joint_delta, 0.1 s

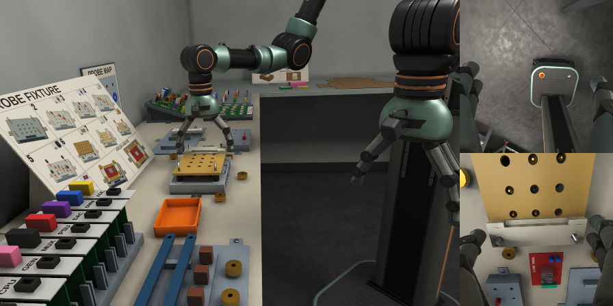R joints 16 13 79 13 -96 40, 505 -330 65, 0 0 -100, 74 -67 0, 123, tips 0 -70 145, 12 70 147, -12 70 146. L joints 13 -9 93 -10 -106 89, 484 183 114, 0 0 -100, 0 -100 0, 126, tips 0 75 145, 12 -74 147, -12 -74 147. Torso joints 880. Base. Camera 941 367 348, -56 -75 -35, -79 61 -5

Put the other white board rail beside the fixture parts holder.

R500500500500500500487t500506500i500494500m500493500 B500500500
